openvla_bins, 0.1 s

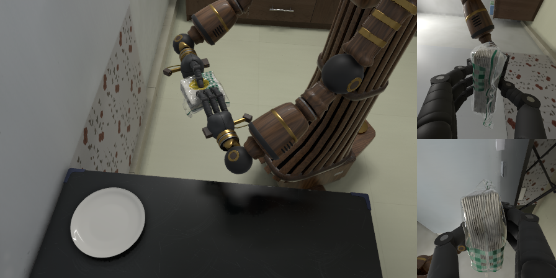R -24 -156 1120, 27 75 -60, 2 62 79, 26, tips 0 -21 143, 23 22 146, 0 23 147, -23 23 146. L -6 -120 1093, -37 -76 53, -1 58 82, 34, tips 0 26 144, 23 -27 147, 0 -27 146, -23 -27 147. Camera 1713, 1 -58 -82

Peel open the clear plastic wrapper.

128 128 128 128 128 128 24 128 128 128 128 128 128 128 128 128 128 128 128 129 129 127 128 128 128 106 128 129 128 128 128 128 128 128 128 128 128 128
